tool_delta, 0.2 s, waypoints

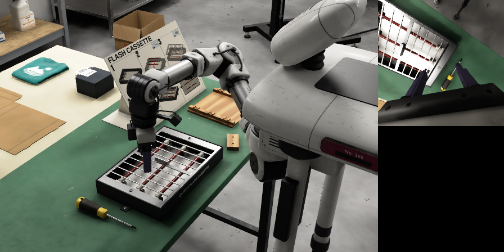R -117 850 1144, -1 100 0, 19 1 -98, 70. Base. Camera 1020, 0 54 84, 100 0 0

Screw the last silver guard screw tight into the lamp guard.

R516507486500501500502 B500500500
